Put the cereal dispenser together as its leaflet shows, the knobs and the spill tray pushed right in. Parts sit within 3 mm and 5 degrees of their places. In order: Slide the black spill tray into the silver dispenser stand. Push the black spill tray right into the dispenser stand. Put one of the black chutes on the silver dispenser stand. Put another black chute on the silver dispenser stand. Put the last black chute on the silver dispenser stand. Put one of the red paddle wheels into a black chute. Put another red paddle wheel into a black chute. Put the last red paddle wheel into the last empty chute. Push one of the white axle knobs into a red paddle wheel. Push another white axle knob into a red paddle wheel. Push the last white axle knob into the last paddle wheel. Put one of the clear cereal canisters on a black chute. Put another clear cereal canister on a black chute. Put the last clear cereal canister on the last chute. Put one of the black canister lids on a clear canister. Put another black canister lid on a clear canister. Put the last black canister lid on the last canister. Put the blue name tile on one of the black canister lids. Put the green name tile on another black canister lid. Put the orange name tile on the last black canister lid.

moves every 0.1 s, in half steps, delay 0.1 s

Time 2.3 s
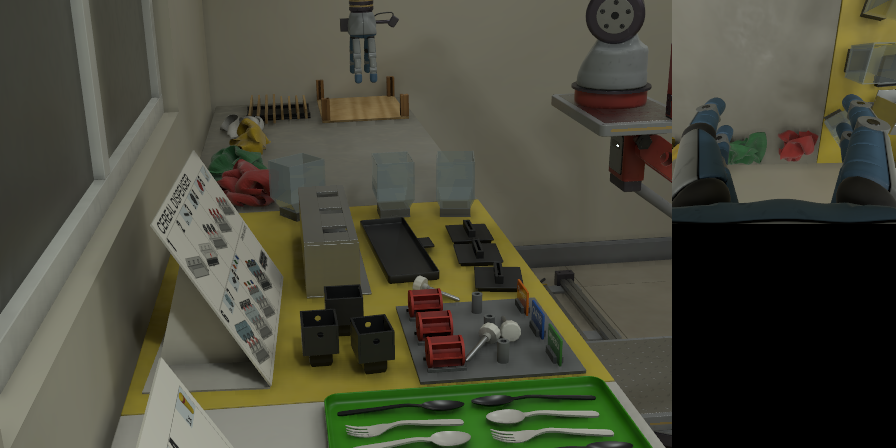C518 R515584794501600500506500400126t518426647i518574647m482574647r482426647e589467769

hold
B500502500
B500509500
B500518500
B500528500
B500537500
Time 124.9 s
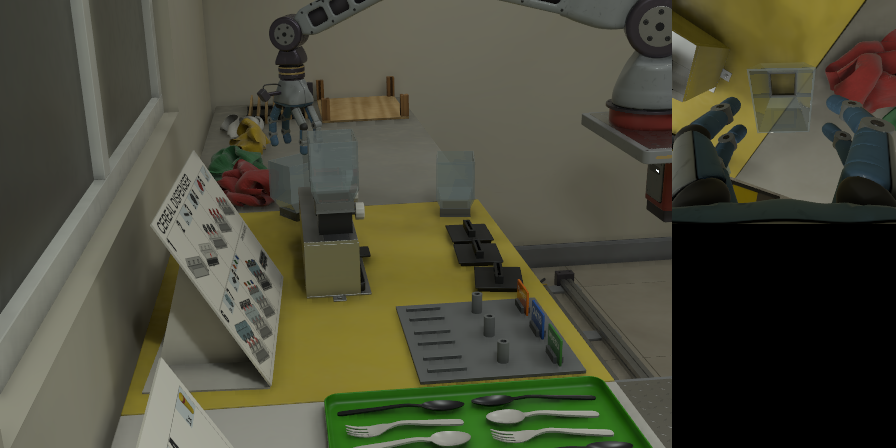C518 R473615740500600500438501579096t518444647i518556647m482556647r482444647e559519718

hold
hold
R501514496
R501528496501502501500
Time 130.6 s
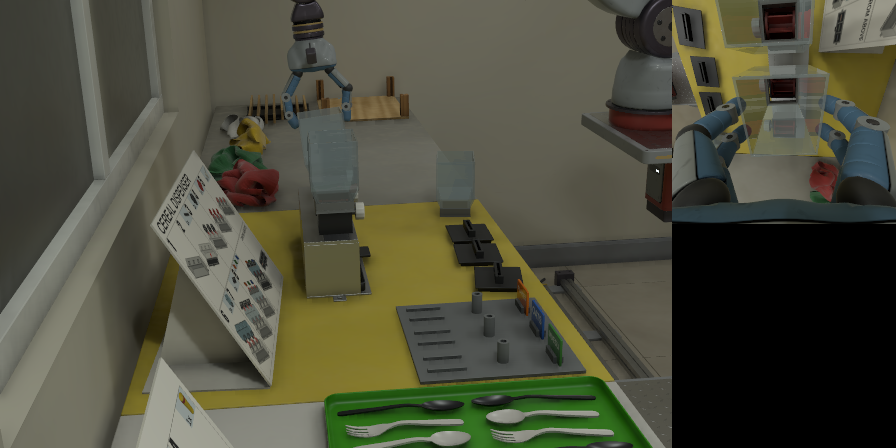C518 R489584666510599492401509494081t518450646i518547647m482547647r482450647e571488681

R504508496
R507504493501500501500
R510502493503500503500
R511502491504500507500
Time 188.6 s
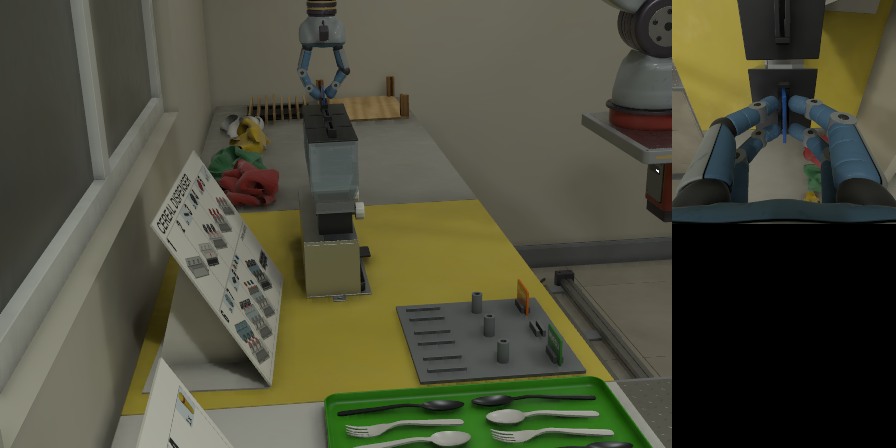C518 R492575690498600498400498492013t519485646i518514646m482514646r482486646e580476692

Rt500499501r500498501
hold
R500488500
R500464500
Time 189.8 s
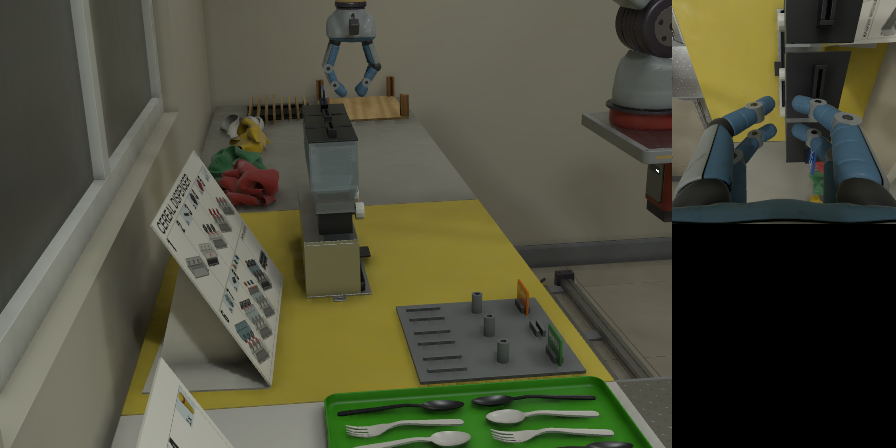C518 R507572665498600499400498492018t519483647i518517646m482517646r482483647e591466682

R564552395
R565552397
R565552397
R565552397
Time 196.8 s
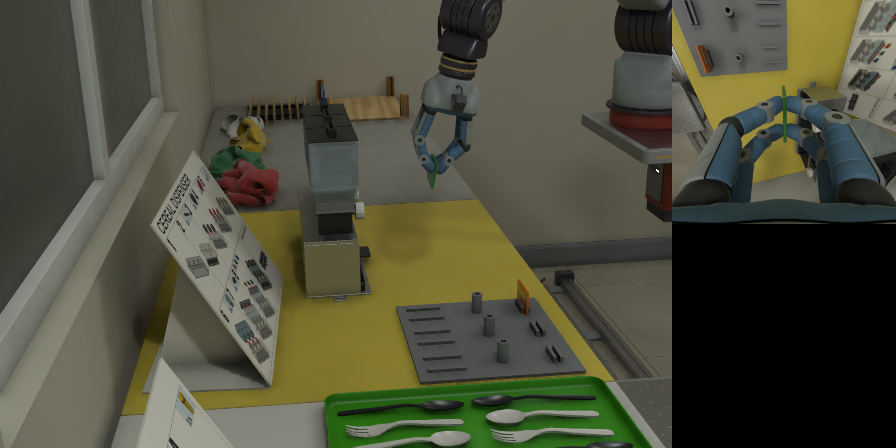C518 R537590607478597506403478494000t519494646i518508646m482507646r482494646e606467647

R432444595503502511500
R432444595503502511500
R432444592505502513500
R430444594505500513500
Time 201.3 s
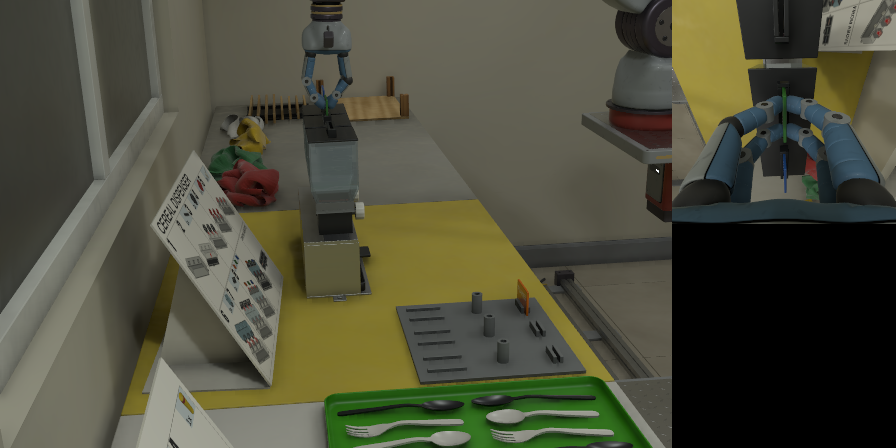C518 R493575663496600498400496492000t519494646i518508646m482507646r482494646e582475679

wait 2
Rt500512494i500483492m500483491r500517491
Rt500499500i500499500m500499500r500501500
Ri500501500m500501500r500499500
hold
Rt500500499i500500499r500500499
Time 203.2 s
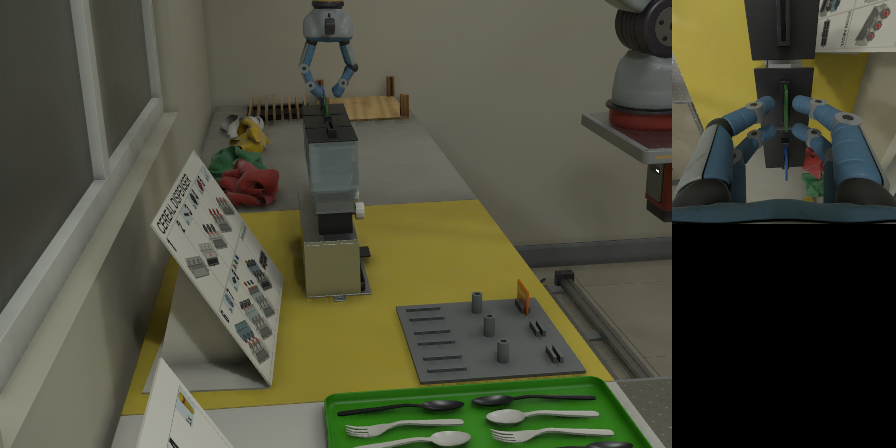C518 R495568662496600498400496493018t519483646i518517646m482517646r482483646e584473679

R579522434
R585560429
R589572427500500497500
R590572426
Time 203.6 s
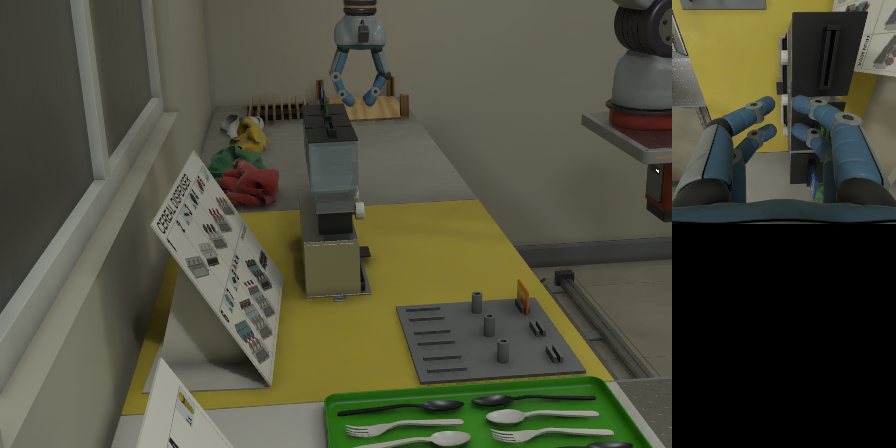C518 R509571650497600498400496493018t519483646i518517646m482517646r482483646e592466674

R589572427
R589570427
R589572427500500497500
R589572427
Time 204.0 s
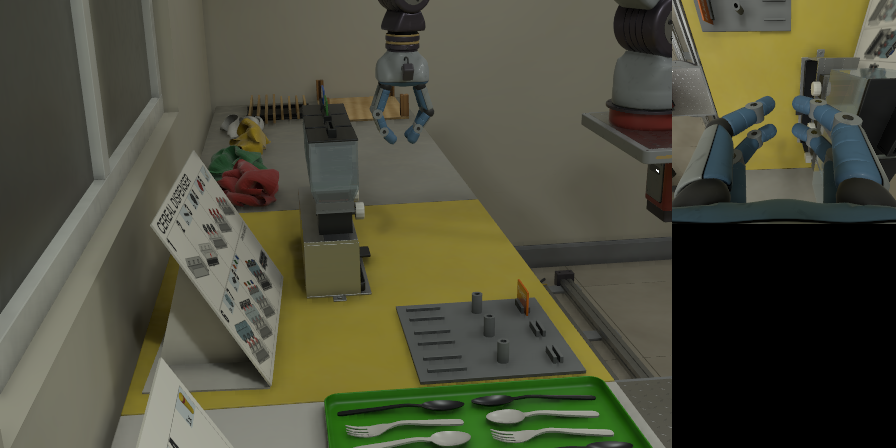C518 R529588634498600499400497493018t519483646i518517646m482517646r482483646e597465666

R589572427
R589570427
R589570427
R589570427501500499500
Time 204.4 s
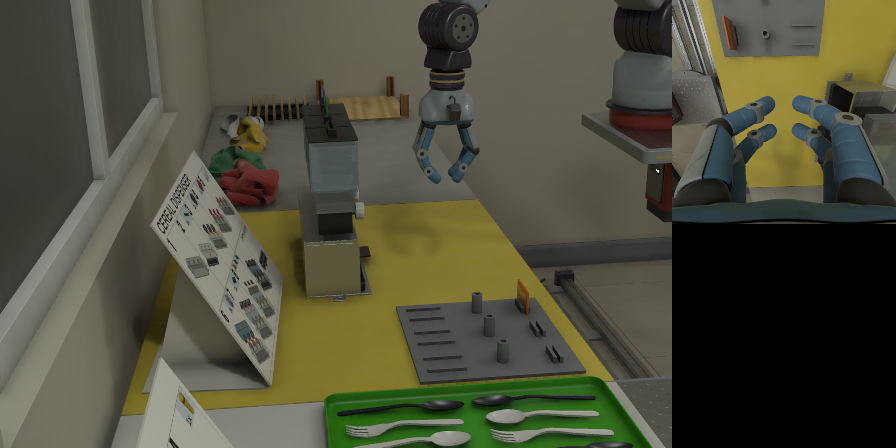C518 R547602619498600499400498493018t519483646i518517646m482517646r482483646e600468655

R589572427
R587574429500500497500
R587574429
R575578436
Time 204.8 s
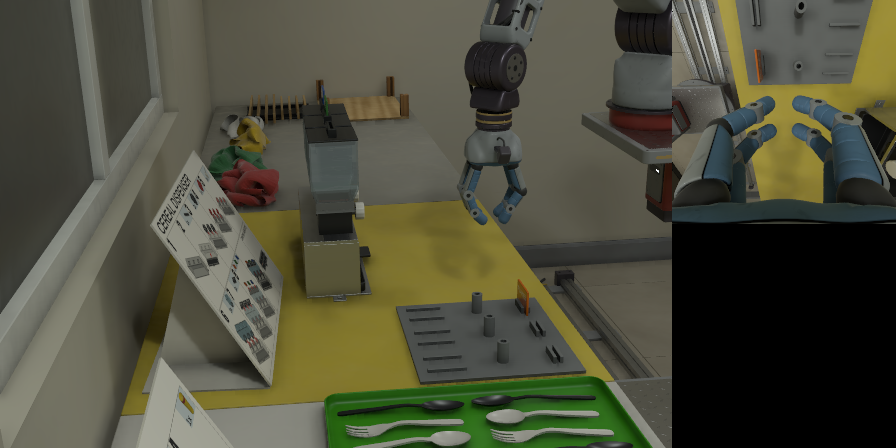C518 R565617604499600500400499493018t519483646i518517646m482517646r482483646e602474641

R557586452
R535582472
R518564487
R504538496
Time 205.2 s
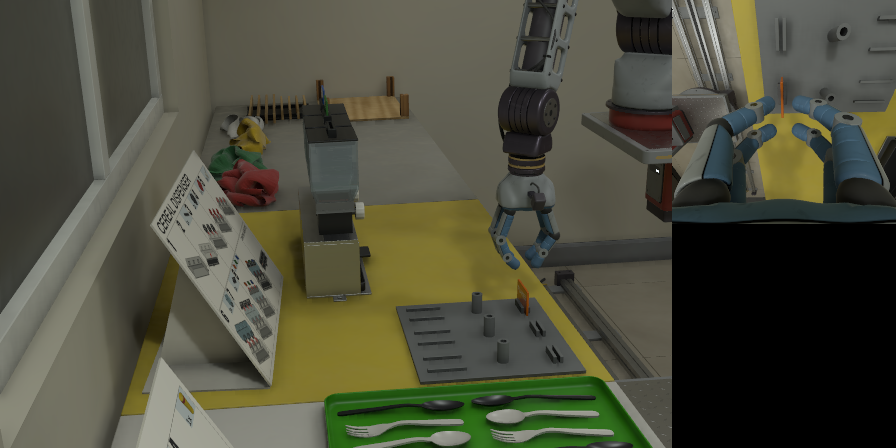C518 R575633596500600500400500493018t519483646i518517646m482517646r482483646e603484628

R499516499
hold
hold
hold
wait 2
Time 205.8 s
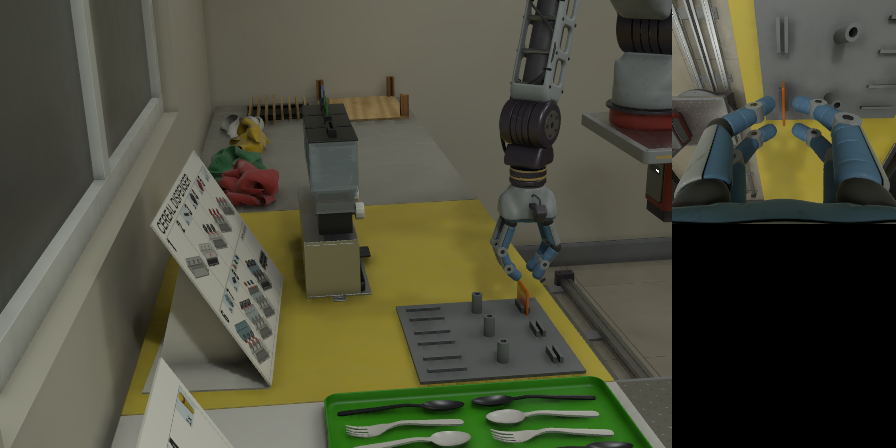C518 R575636595500600500400500493018t519483646i518517646m482517646r482483646e602488625

R500522503
R500544506501500499500
R500552506
R501540501
R500524500
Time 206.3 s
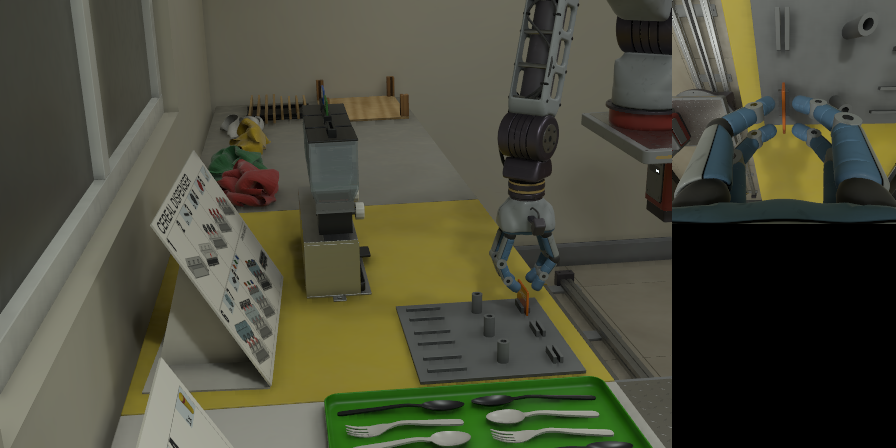C518 R575643596500600501400501493018t519483646i518517646m482517646r482483646e599493623

hold
hold
hold
Rt500503500i500498500m500497500r500503500
Rt500505500i500496500m500495500r500504500
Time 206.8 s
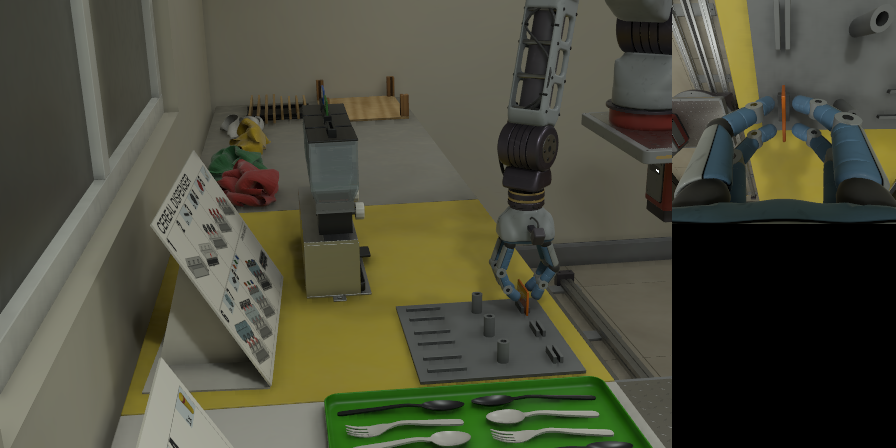C518 R575646596500600500400500493018t519483646i518517646m482517646r482483646e598496622

hold
Rt500505500i500496500m500495500r500504500
Rt500504500i500496500m500495500r500504500
Rt500504500i500496500m500495500r500504500
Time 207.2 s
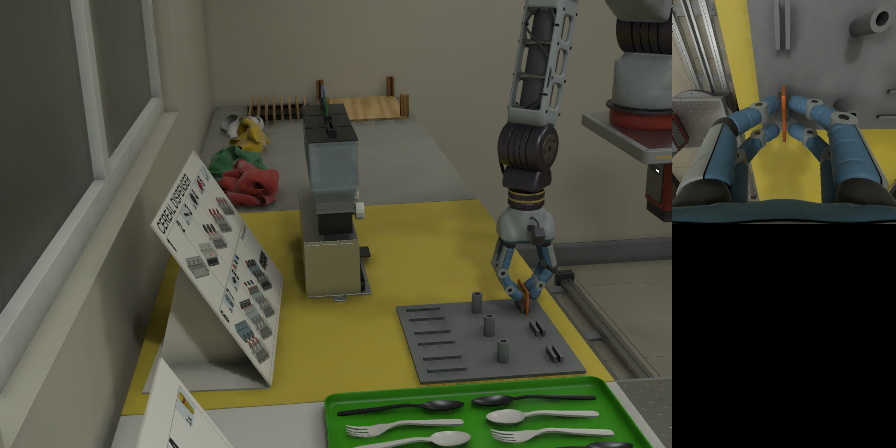C518 R575646596500600500400500493008t519489646i518513646m482512647r482487646e598496622

Rt500505500i500496500m500495500r500504500
Ri500496500m500495500r500504500
Rt500499500i500496500m500499500r500504500
Rt500505498i500494498m500493497r500506498
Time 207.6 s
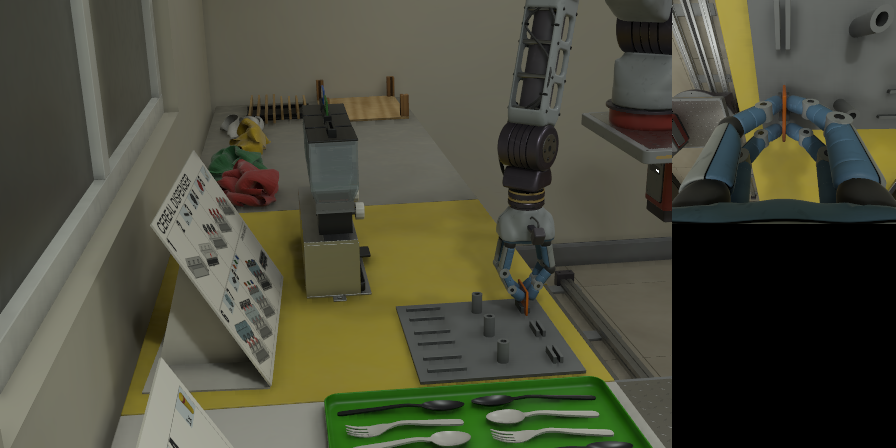C518 R575646596500600500400500493002t519492647i518510647m482508647r482490647e598495622

Rt500514493i500482491m500480490r500518491
Rt500522487i500472483m500470481r500529482
Rt500523486i500469480m500468479r500531480
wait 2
R500474500i500470481
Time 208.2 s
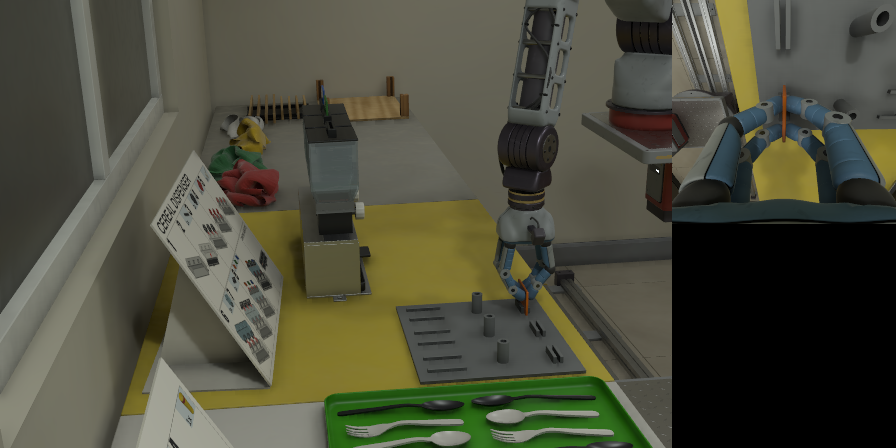C518 R575646596500600500400500493000t519494646i518508646m482506646r482493646e598496622

R499446499
R494410503
R486392506500500503500
R473376513502500504500
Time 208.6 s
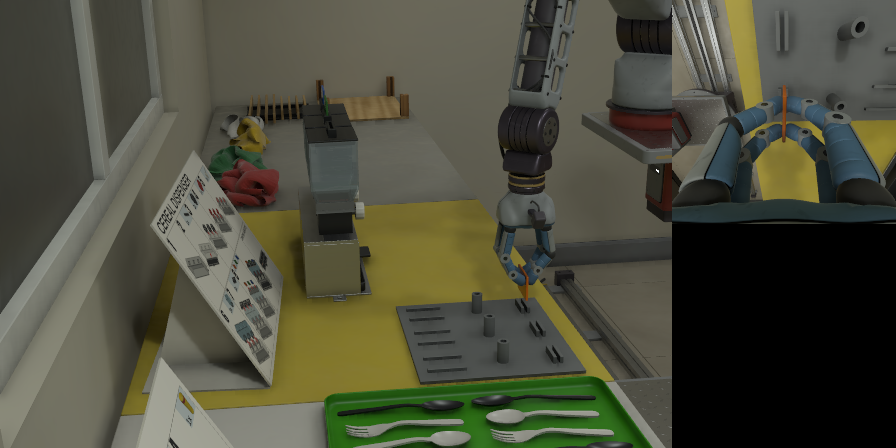C518 R575637596500600500400500493000t519494646i518508646m482506646r482493646e601488626

R459376519502500507500
R444382530503502508500
R432392537505502513500
R416404542506502514500
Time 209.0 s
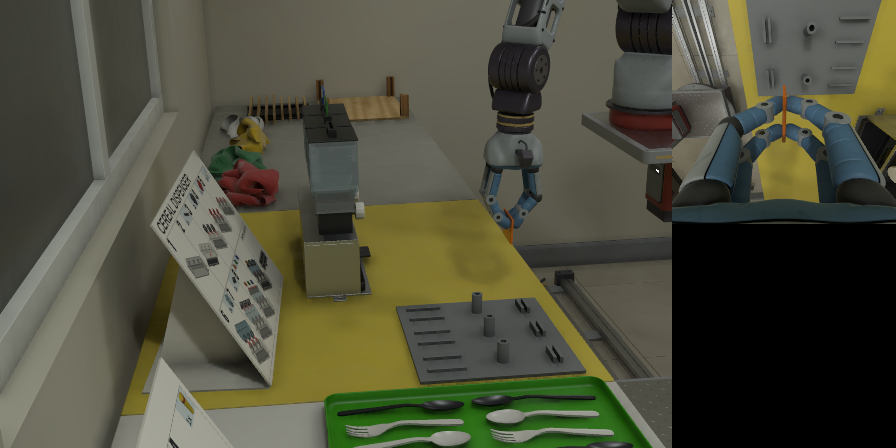C518 R569615599496600501400497493000t519494646i518508646m482506646r482493646e607472638

R408414545505500515500
R399424548505502518500
R398430552505502518500
R395434552506502520500
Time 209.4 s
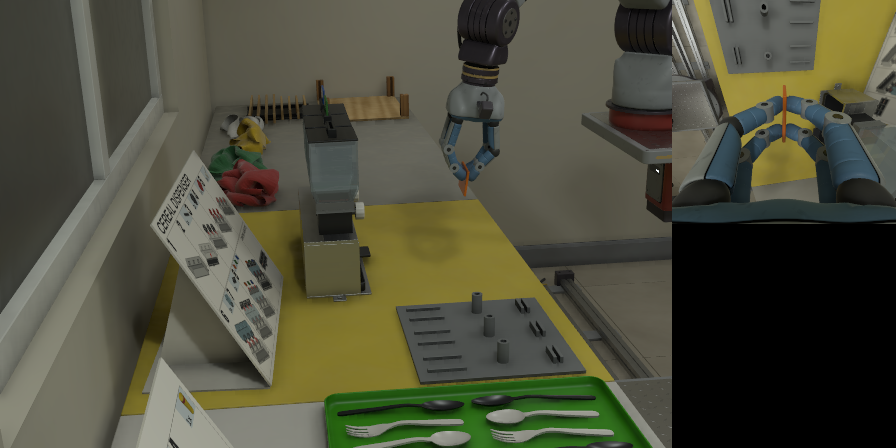C518 R552596608487599503401487493000t519494646i518508646m482506646r482493646e609464650

R395434552506502520500
R398434552506502520500
R397434553505502518500
R395434552505500518500
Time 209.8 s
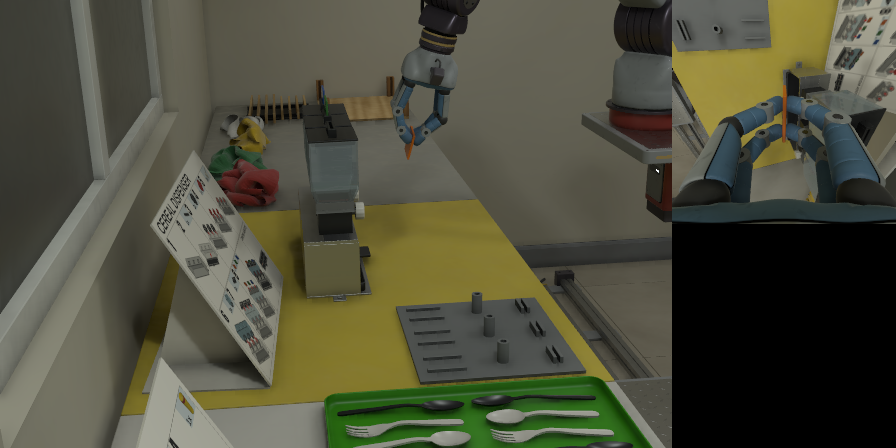C518 R528581620473596508404473494000t519494646i518508646m482506646r482493646e607462657

R395434552505500518500
R402444548505502518500
R415458543503502517500
R443492528503500511500
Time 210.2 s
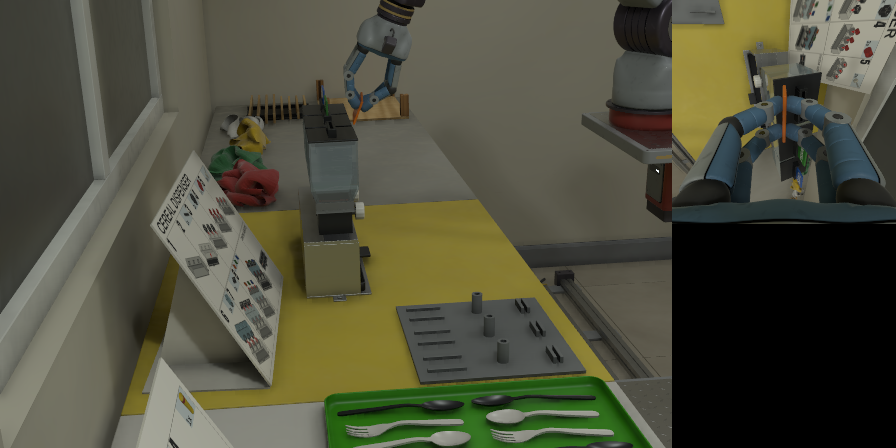C518 R507567631462592511408462494000t519494646i518508646m482506646r482493646e603462662

R472518515502500507500
R492524503
hold
hold
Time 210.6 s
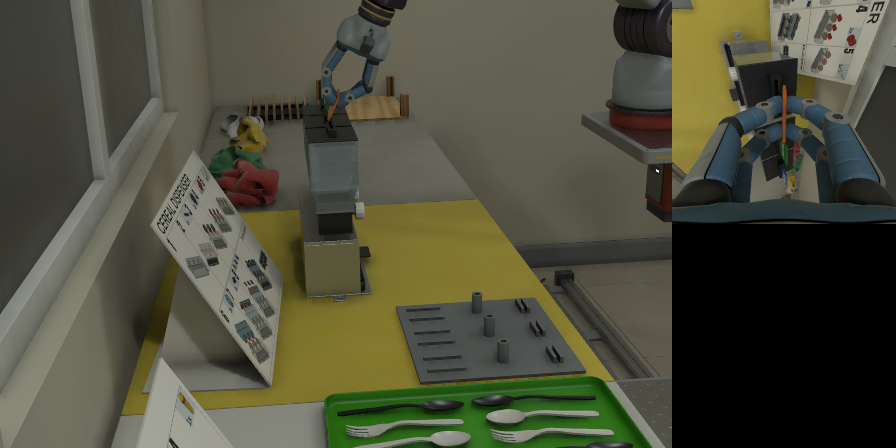C518 R499568635457589512410457494000t519494646i518508646m482506646r482493646e599464663

hold
R503508500503498503500
R506514500507494504500t500521488
R506516500
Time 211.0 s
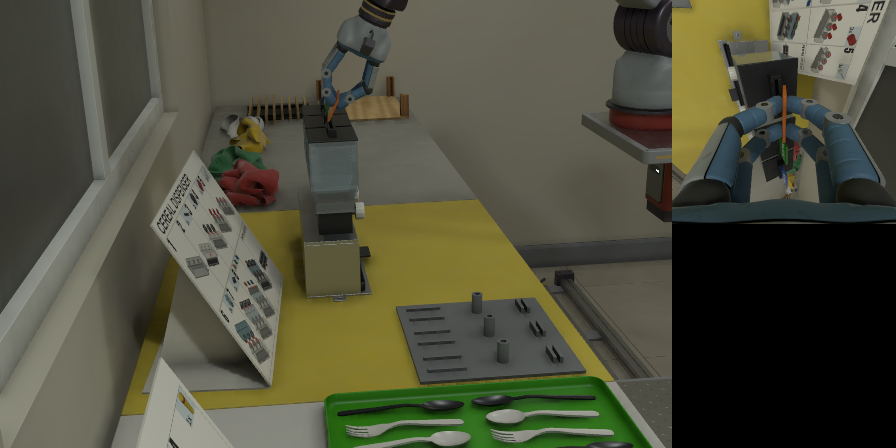C518 R499569635456589512410456493000t519494646i518508646m482506646r482493646e599464663

R506510500
R506508500
R506508500
R497504500501500487500
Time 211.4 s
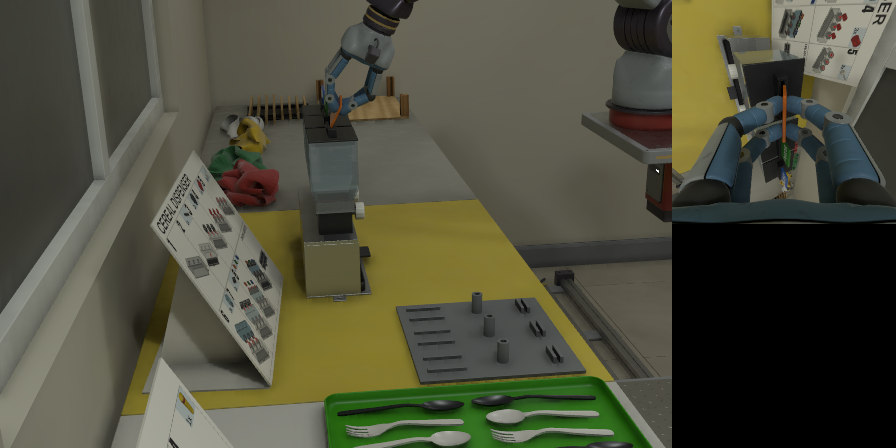C518 R500571635455588514411456490000t519494646i518508646m482506646r482493646e599465662

R489500500504500473500
R483500498502500463500
R483500498502500460500
R482502496502500460500
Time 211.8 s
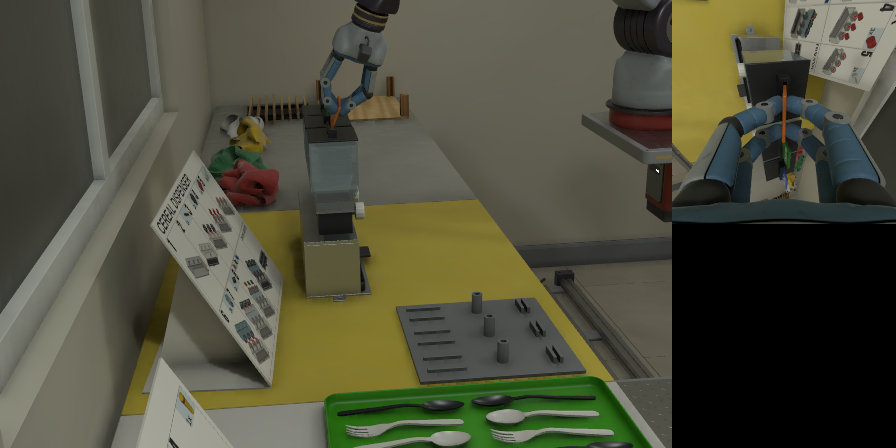C518 R499571635468594515405469490000t519494646i518508646m482506646r482493646e594469662

R481502493503500462500
R486500495504500470500
R490500496502500480500
R496498499501500490500
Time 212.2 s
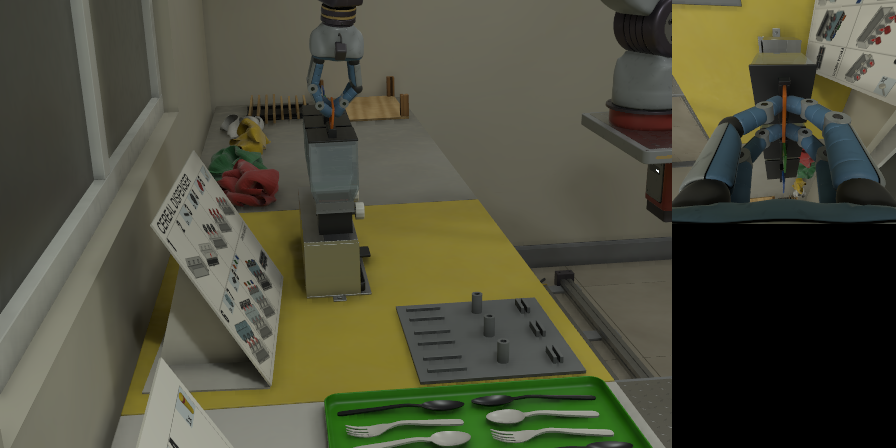C518 R496572634493598516401494489000t519494646i518508646m482506646r482493646e583480659

hold
hold
hold
hold
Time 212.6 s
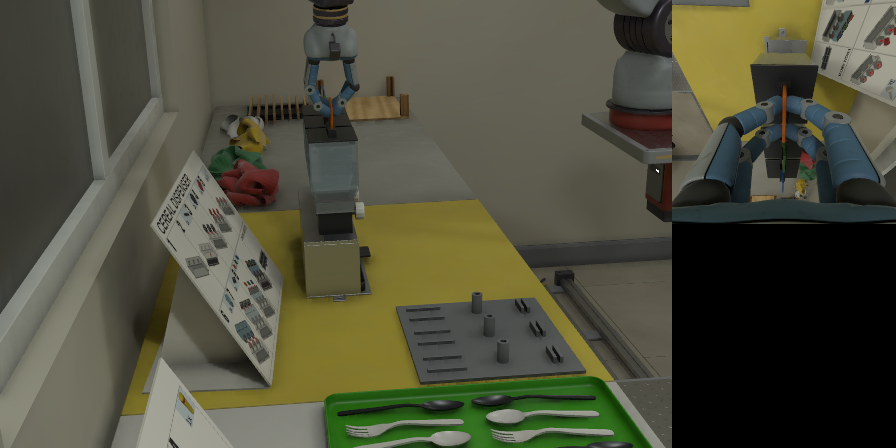C518 R496572634497599516401499489000t519494646i518508646m482506646r482493646e581483659

R500502503493500499500
R499504504487500499500
R499506507484500499500
R499508507486500500500
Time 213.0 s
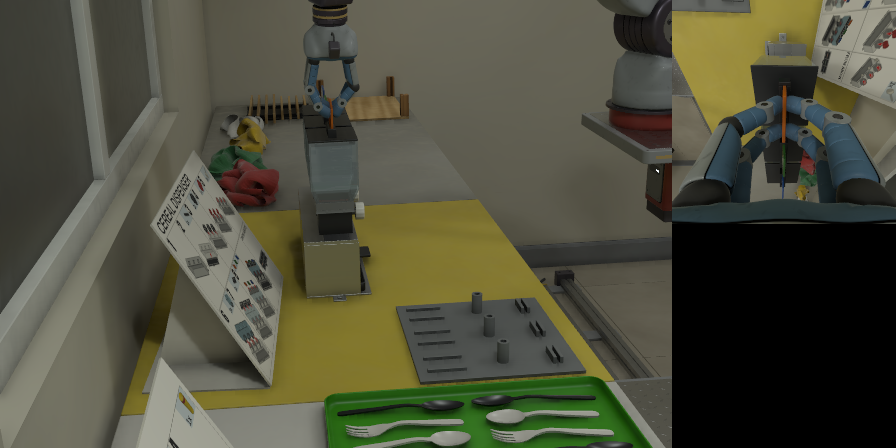C518 R496572634498599512401499489000t519494646i518508646m482506646r482493646e581482660

R499512507487500499500
R497516506489500497500
R496512507490500499500
R497510506492500500500
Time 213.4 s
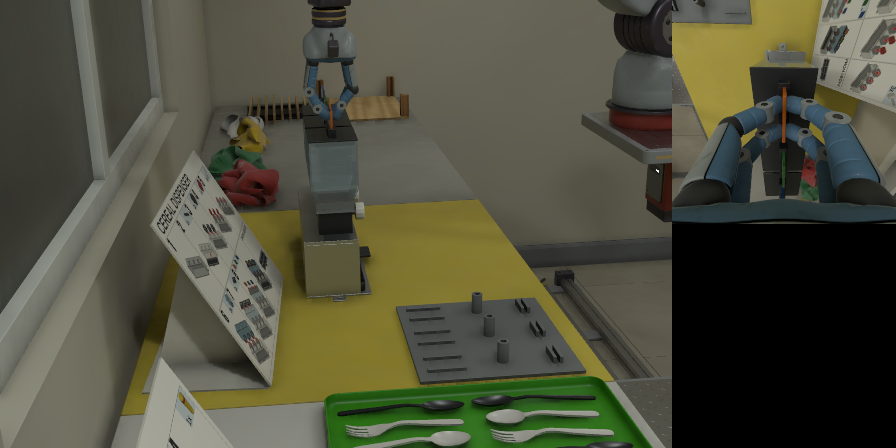C518 R495574635498600504401499489000t519494646i518508646m482506646r482493645e581481663

R500508503494500500500
hold
R501502501
hold
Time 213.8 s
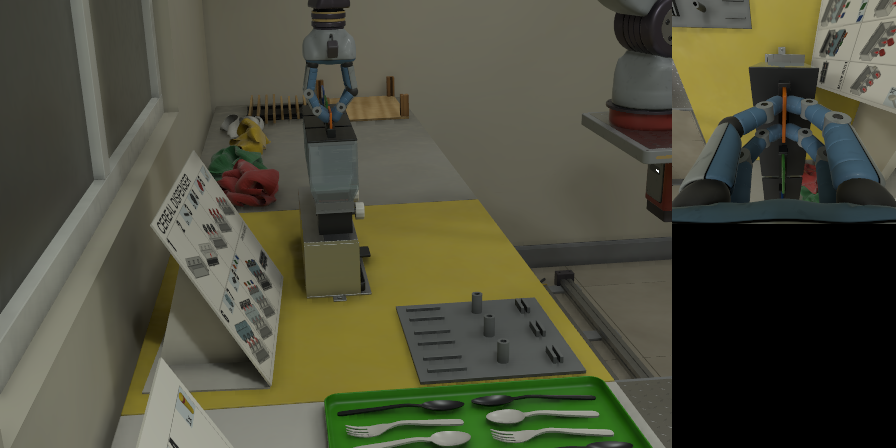C518 R495575635498600499401498490000t519494646i518508646m482506646r482493645e581481665

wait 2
Rt500511495i500483492m500483492r500516492
Rt500500501i500499500m500499500r500501500
Rt500499500i500501500m500501500r500499500
hold
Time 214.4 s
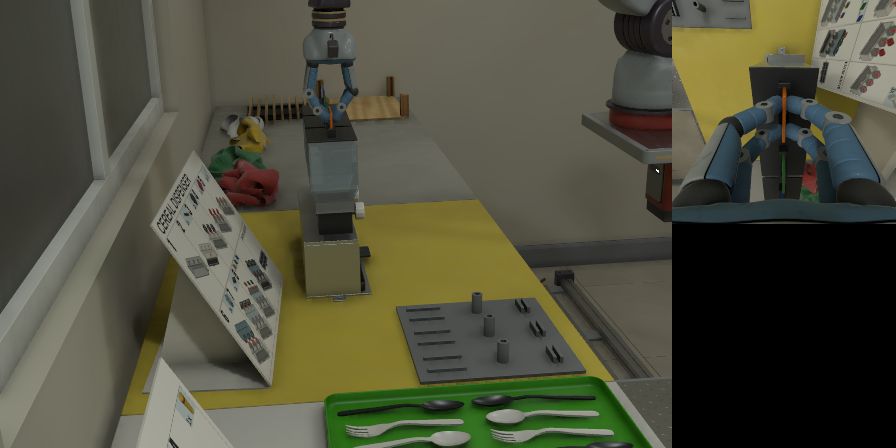C518 R495575635498600499401498490000t519493646i518508646m482507646r482492646e581481665

Rt500500499i500500499m500500499r500500499
Rt500499499i500500499m500500499r500500499
Rt500495500i500504500m500504500r500496500
Rt500489500i500510500m500510500r500490500
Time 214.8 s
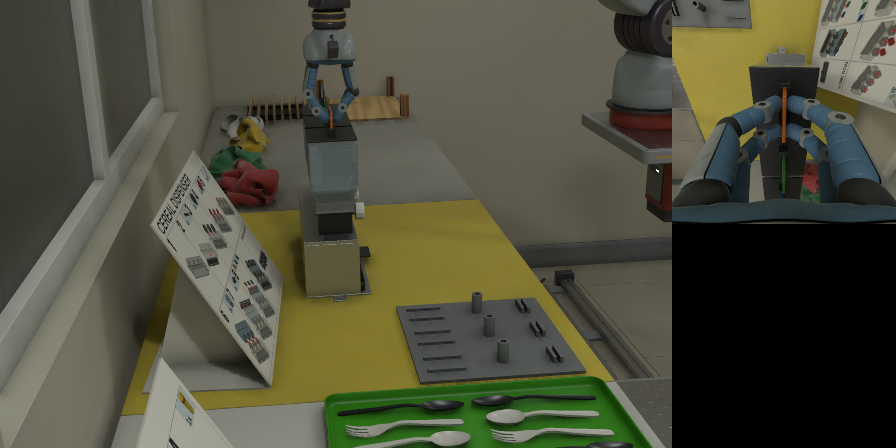C518 R495575636498600499401498490002t519492646i518510646m482509646r482490646e581481665

Rt500487500i500513500m500514500r500487500
Rt500488500i500513500m500513500r500487500
Rt500489501i500512501m500512501r500488501
Rt500490501i500511501m500511501r500488501
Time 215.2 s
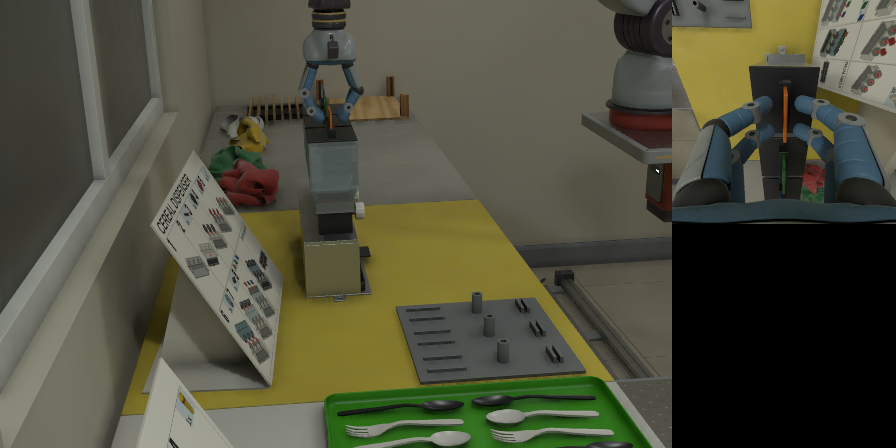C518 R495575636498600500401498490027t519479646i518522646m482521646r482479646e581481665

Rt500489500i500512500m500512500r500488500
Rt500489500i500512500m500512500r500488500
Rt500489500i500512500m500512500r500488500
Rt500492500m500509500
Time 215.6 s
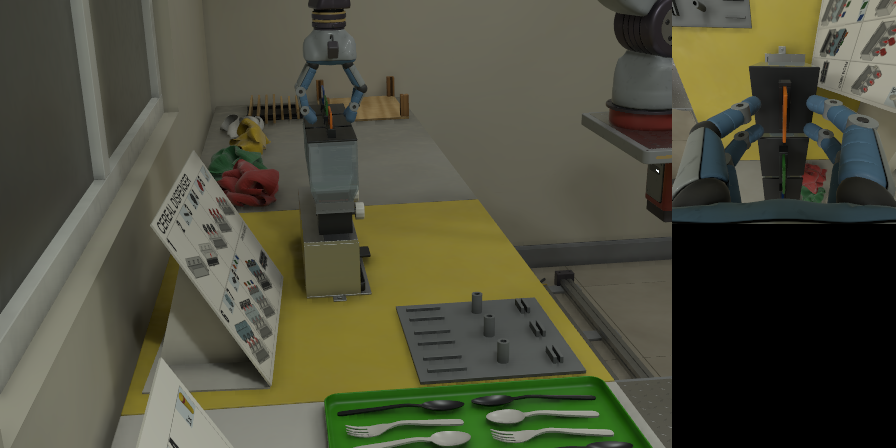C518 R495575636498600500401498490054t519465647i518535646m482534647r482465646e581481665

Rr500496500
hold
hold
hold
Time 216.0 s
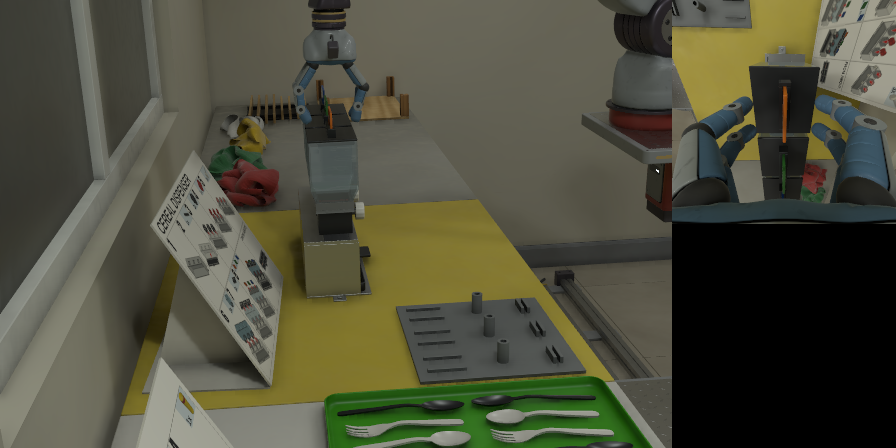C518 R495575636498600499401498490069t519458647i518543647m482542647r482457646e581481665

R500490500
R500470500
R501446499
R501424496
